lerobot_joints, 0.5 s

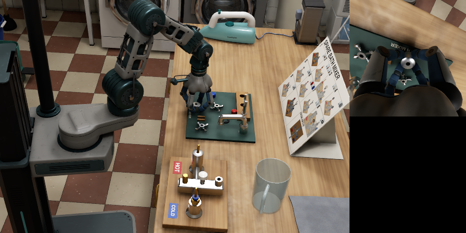R joints -18 -6 13 124 0 43 -30, 505 182 31, 0 0 -100, 58 81 0, 31, tips 0 -25 157, 25 0 158, 0 26 157, -25 0 157. Torso joints 578. Base. Camera 187 -1316 1221, 12 77 -63, 99 -13 3
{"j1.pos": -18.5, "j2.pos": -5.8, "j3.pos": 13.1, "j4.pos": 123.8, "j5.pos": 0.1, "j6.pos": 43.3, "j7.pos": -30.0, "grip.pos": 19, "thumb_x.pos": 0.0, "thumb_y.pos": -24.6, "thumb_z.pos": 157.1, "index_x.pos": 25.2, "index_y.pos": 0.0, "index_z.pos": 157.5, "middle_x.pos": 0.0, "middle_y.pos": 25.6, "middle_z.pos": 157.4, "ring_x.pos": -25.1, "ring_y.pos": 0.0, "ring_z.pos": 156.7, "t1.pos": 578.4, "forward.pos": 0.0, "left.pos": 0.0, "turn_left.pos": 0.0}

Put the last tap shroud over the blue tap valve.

{"j1.pos": -18.2, "j2.pos": -5.9, "j3.pos": 7.4, "j4.pos": 123.6, "j5.pos": 0.5, "j6.pos": 48.2, "j7.pos": -30.0, "grip.pos": 10, "thumb_x.pos": 0.0, "thumb_y.pos": -13.5, "thumb_z.pos": 152.7, "index_x.pos": 8.0, "index_y.pos": 0.0, "index_z.pos": 149.7, "middle_x.pos": 0.0, "middle_y.pos": 9.2, "middle_z.pos": 150.5, "ring_x.pos": -11.0, "ring_y.pos": 0.0, "ring_z.pos": 150.5, "t1.pos": 578.5, "forward.pos": 0.0, "left.pos": 0.0, "turn_left.pos": 0.0}
